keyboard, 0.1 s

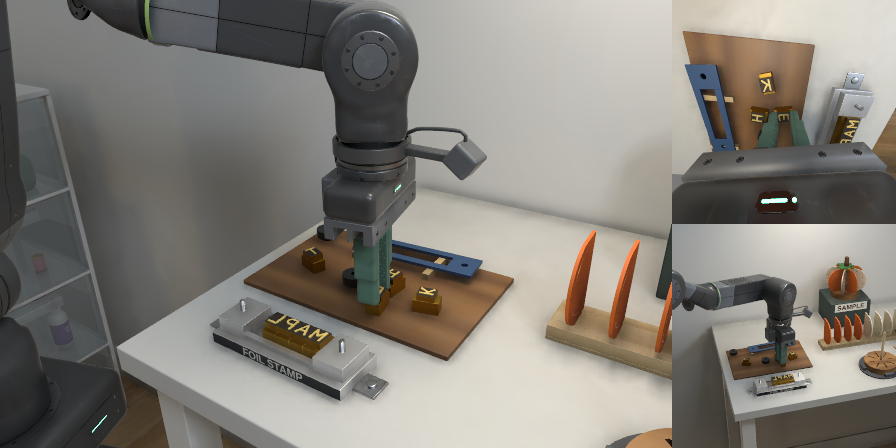R 25 310 506, 0 100 0, -43 0 -90, 17. Camera 1144, -2 43 90, 100 4 0

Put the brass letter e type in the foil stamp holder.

> a3 r11 s1 e1 x17
